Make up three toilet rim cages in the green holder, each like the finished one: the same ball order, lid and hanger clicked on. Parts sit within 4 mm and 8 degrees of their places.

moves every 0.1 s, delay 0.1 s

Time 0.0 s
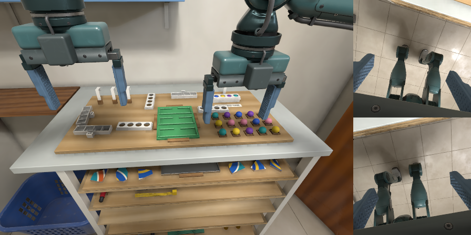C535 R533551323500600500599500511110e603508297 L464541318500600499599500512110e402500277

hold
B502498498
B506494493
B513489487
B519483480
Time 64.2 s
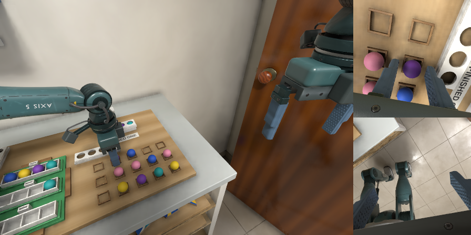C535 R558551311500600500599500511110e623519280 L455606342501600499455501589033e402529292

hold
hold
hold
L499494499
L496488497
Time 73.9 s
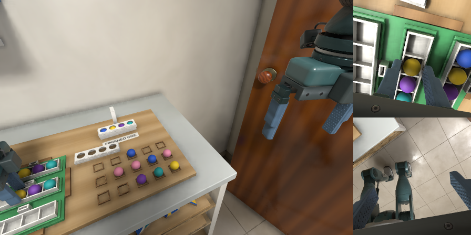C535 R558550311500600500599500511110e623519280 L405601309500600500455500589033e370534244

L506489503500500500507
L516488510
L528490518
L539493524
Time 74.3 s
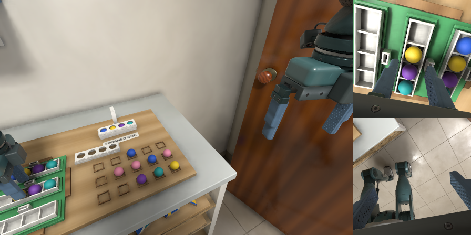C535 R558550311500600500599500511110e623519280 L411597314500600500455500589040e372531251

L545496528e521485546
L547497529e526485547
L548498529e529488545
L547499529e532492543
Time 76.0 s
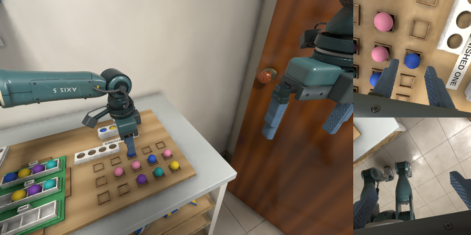C535 R558550311500600500599500511110e623519280 L466600347500600499455501589040e413527297

L500516500
L499515500
L499509500
L500503500
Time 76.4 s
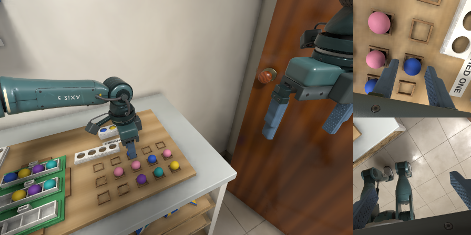C535 R558550311500600500599500511110e623519280 L466606347500600499455501589040e413530298

hold
L500500500500499500483
hold
L500500500500500500500
hold
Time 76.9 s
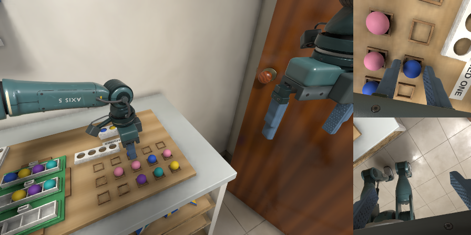C535 R558550311500600500599500511110e623519280 L466606347500600499454501589027e413530298

hold
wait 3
L498494499
L494488496
L483485490
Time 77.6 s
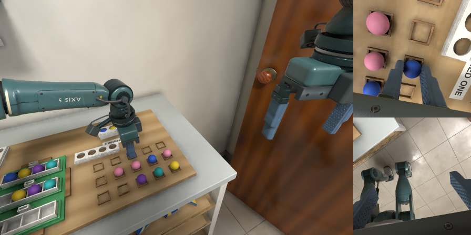C535 R558550311500600500599500511110e623519280 L465604347500600499454501589025e412529297

L472486483e473487482
L463487478
L457488474
L455489472
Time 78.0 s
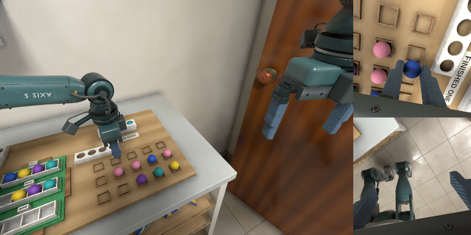C535 R558550311500600500599500511110e623519280 L452598339500600500454500589025e397524286

L454491472
L454492472
L454493472e469501458
L454495472e472503456
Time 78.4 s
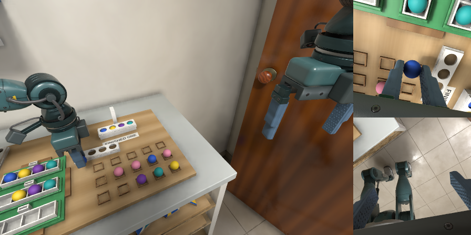C535 R558550311500600500599500511110e623519280 L432594327500600500454500589025e382524268

L454496472
L454498472
L454501472500500501500
L458505474
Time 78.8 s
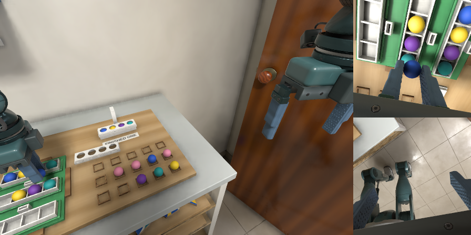C535 R558550311500600500599500511110e623519280 L409592313500600500454500589025e371530248

L463509478
L475512485
L487513492
L495508497
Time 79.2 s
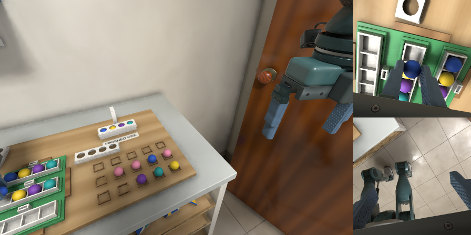C535 R558550311500600500599500511110e623519280 L398596306500600500454500589025e369536236

hold
hold
L500504501
L501507502
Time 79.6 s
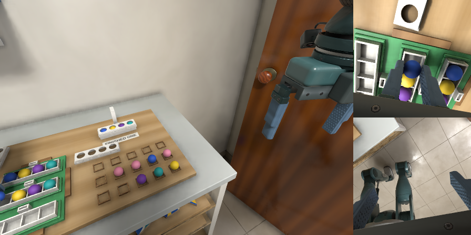C535 R558550311500600500599500511110e623519280 L397598306500600500454500589025e369536236

L501508501
L500506500500500500508
L500503500
hold
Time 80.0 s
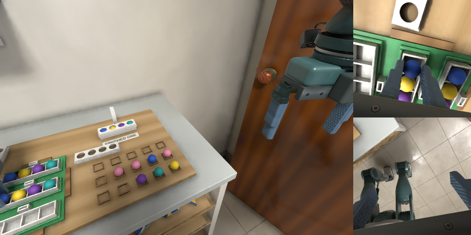C535 R558550311500600500599500511110e623519280 L397601306500600500454500589034e369537237

hold
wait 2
L502495501
L506489502500500500507
L519487505e502490511
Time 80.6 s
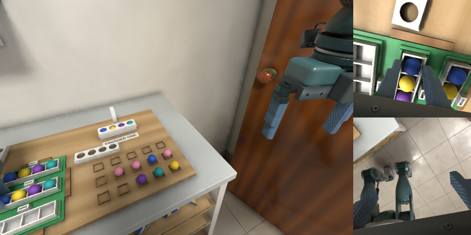C535 R558550311500600500599500511110e623519280 L398599306500600500454500589033e369536238

L532489508e505485522
L544491511
L551492513
L552494513
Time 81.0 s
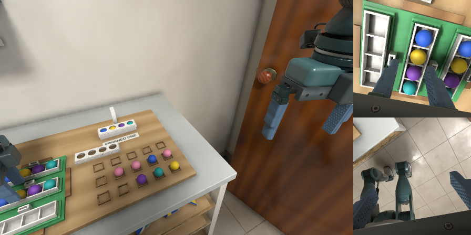C535 R558551311500600500599500511110e623519280 L414595310499600500454500589040e372529251

L553496513e520483542
L555497513e524483543
L554497513e528486542
L553498513500500499500e531489540
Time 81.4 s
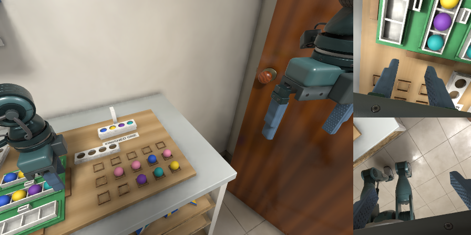C535 R558551311500600500599500511110e623519280 L437593316499600499454500589040e383522270

L553498514e534492539
L553500513e537494537
L554501513e541496535
L554502513e543498532
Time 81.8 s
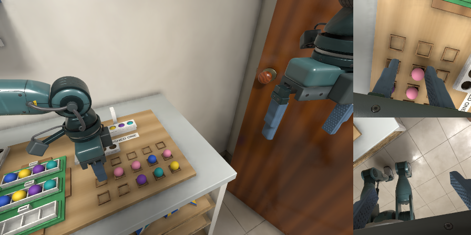C535 R558551311500600500599500511110e623519280 L464593322500600499454501589040e400519287

L552503514e543501528
L550507513e544504525
L544509511
L530511507
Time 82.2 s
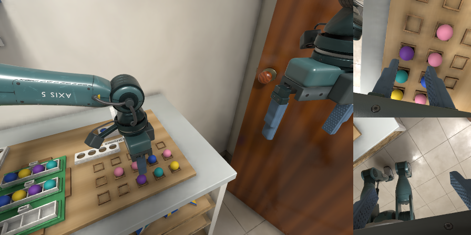C535 R558551311500600500599500511110e623519280 L483595327500600499454501589040e419521298

L517511504
L507507502
hold
hold
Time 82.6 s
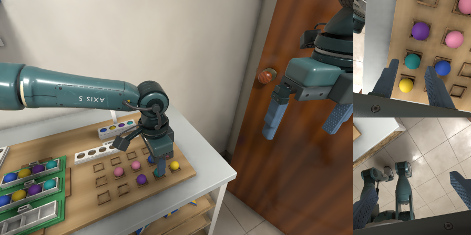C535 R558551311500600500599500511110e623519280 L490599329500600499454500589040e424523300

hold
hold
L500506501
L500513501
L500516500
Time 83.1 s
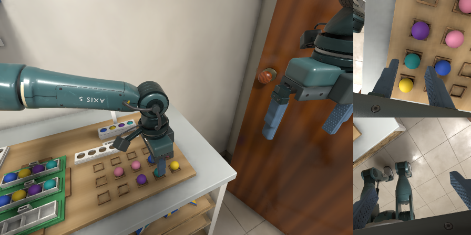C535 R558551311500600500599500511110e623519280 L490601329500600500454500589040e424524301

L500515500
L500509500
hold
hold
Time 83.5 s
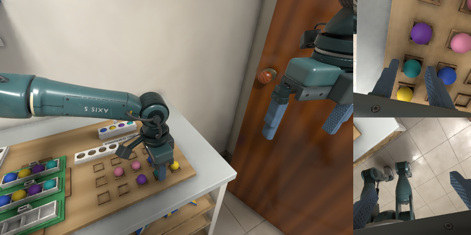C535 R558551311500600500599500511110e623519280 L490606329500600500454500589040e424527301

L500500500500500500483
hold
hold
hold
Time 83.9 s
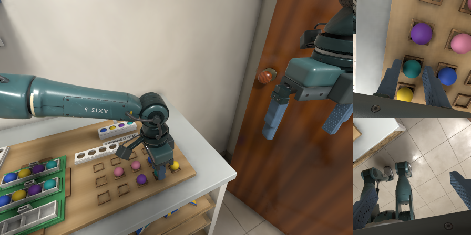C535 R558551311500600500599500511110e623519280 L490606329500600500454500589026e424527301

hold
hold
L499493499
L495485498
L483480493
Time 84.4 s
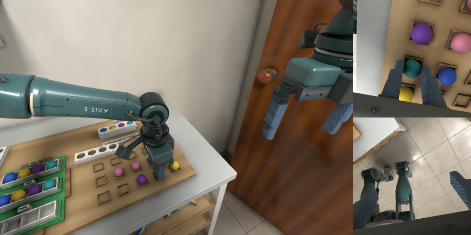C535 R558551311500600500599500511110e623519280 L490604329500600500454500589025e423525301

L471478486
L461482481
L454486479e456489473
L451491478e455492469
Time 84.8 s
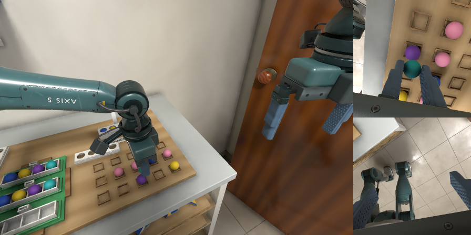C535 R558551311500600500599500511110e623519280 L476595322500600500454500589025e406519292

L451494478e456497466
L451496478e458502463
L450498477e458505458
L451501477e462509456
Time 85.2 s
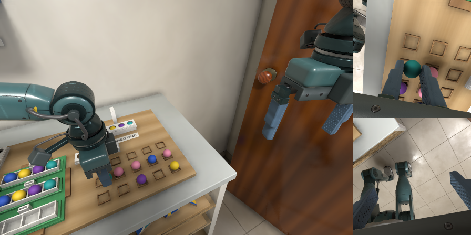C535 R558551311500600500599500511110e623519280 L454592313501600500454500589025e387520275

L451503478e464514453
L455506480e471515455
L460509482e478514459
L472511487e485515471
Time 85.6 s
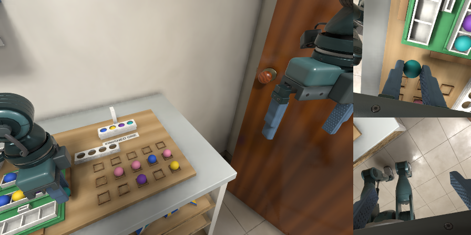C535 R558550311500600500599500511110e623519280 L434594303501600500454500589025e374526255

L484510493e493509485
L493507498
hold
L500500500
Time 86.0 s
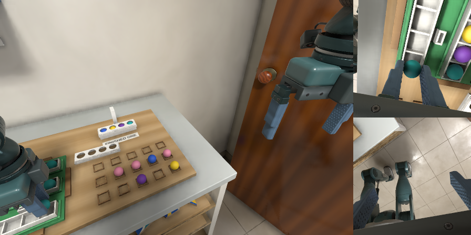C535 R558550311500600500599500511110e623519280 L427598300500600500454500589025e372529251

hold
L500500500
L500504500
L500507499
L500507499
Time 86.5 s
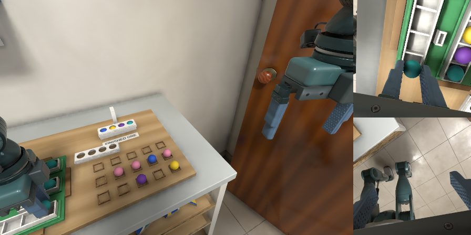C535 R558550311500600500599500511110e623519280 L427599300500600500454500589025e372529251

L500506500501500500508
L500504501
L500502500
hold
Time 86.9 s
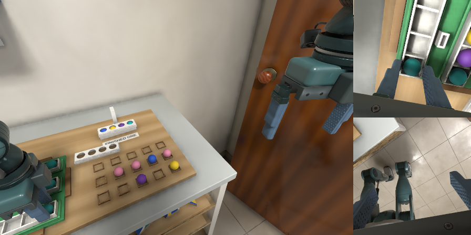C535 R558550311500600500599500511110e623519280 L427601300500600500454500589033e372530251

hold
hold
L501494501
L505489502500500500507
L516489507
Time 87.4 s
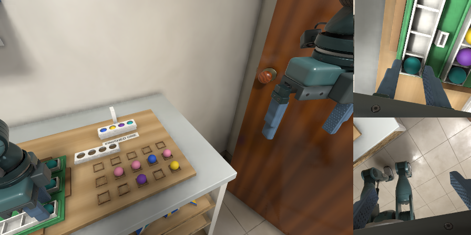C535 R558550311500600500599500511110e623519280 L428599300500600500454500589037e373529252

L528492513
L538494517
L545496520e529485547
L548498521e536485548
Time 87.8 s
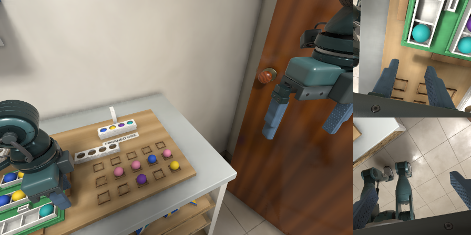C535 R558550311500600500599500511110e623519280 L444596307500600500454500589040e382523268

L549499521
L549500522500500499500
L547501521
L544503520
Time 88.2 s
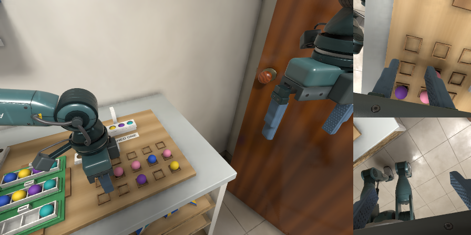C535 R558551311500600500599500511110e623519280 L465596317500600500454500589040e399521287

L539504517e535500524
L528505512
L517506508
L508504504
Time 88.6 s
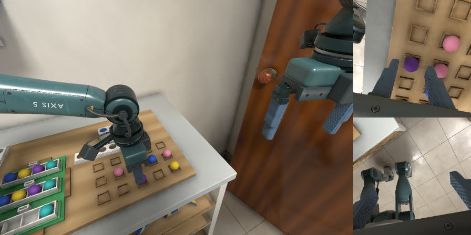C535 R558551311500600500599500511110e623519280 L478598322500600500454500589040e411521295

hold
hold
hold
hold
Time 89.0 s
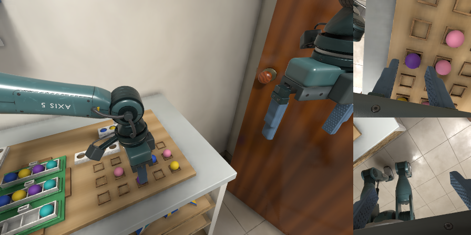C535 R558551311500600500599500511110e623519280 L479599323500600500454500589040e412522295

L499506500
L499513500
L499516500
L500515500
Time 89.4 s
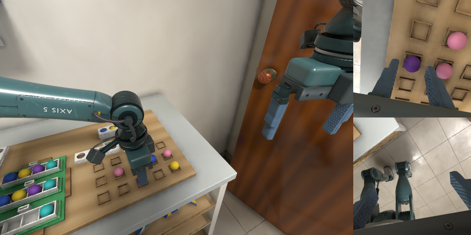C535 R558551311500600500599500511110e623519280 L478603323500600500454500589040e412524296

L500509500
L500503500
hold
L500500500500501500483
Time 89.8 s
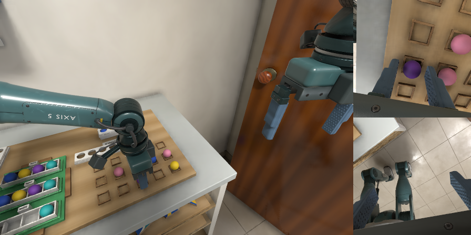C535 R558551311500600500599500511110e623519280 L478605323500600500454500589040e412525296

hold
hold
hold
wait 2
L499495499
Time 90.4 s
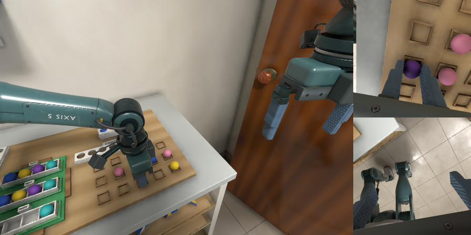C535 R558551311500600500599500511110e623519280 L478606323500600500455500589025e412525296

L495489498
L485485493
L473485488
L463486484
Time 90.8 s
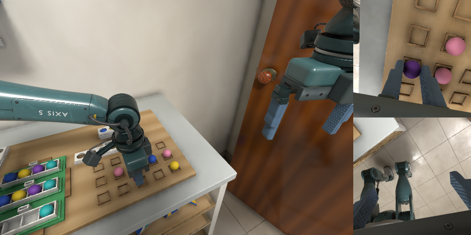C535 R558551311500600500599500511110e623519280 L474601321500600500455500589025e405522292

L457487481e461492468
L454488479e461494463
L454490479e462500460
L453493479e464505457
